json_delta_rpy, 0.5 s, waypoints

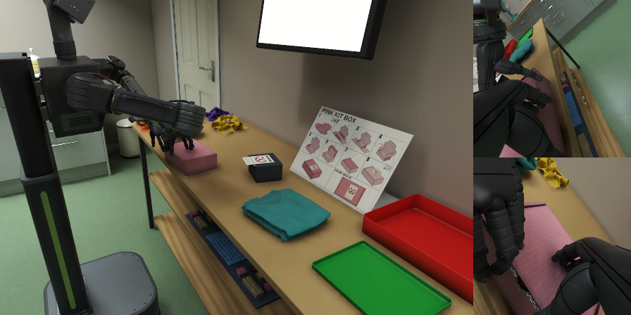R 414 -19 839, -1 -1 -100, 93 36 -1, 81, tips 13 -7 104, 18 86 105, 2 90 104, -11 87 102, -23 86 87. L 354 79 831, 4 -8 -100, -19 98 -9, 81, tips 13 12 103, 17 -89 104, 3 -91 104, -11 -89 102, -24 -89 85. Base. Camera -45 -1290 1379, 46 79 -40, 86 -51 0

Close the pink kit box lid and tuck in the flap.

{"right": {"position": {"x": 12.6, "y": 2.1, "z": -4.9}, "rotation": {"roll": -0.6, "pitch": 2.2, "yaw": -1.2}, "grip": 0.94, "thumb": {"thumb_x": 0.2, "thumb_y": 0.6, "thumb_z": 0.7}, "index": {"index_x": 0.1, "index_y": 0.1, "index_z": 0.0}, "middle": {"middle_x": 3.1, "middle_y": -13.2, "middle_z": 4.2}, "ring": {"ring_x": 0.0, "ring_y": 0.1, "ring_z": 0.0}, "little": {"little_x": 0.2, "little_y": -0.2, "little_z": -0.3}}, "left": {"position": {"x": 21.0, "y": 7.5, "z": -5.0}, "rotation": {"roll": 2.0, "pitch": 1.5, "yaw": -1.2}, "grip": 0.99, "thumb": {"thumb_x": -0.1, "thumb_y": 0.2, "thumb_z": 0.1}, "index": {"index_x": 0.1, "index_y": -0.8, "index_z": -0.8}, "middle": {"middle_x": 0.0, "middle_y": 0.1, "middle_z": 0.0}, "ring": {"ring_x": 1.4, "ring_y": 21.9, "ring_z": 3.0}, "little": {"little_x": 0.2, "little_y": 0.1, "little_z": -0.5}}}
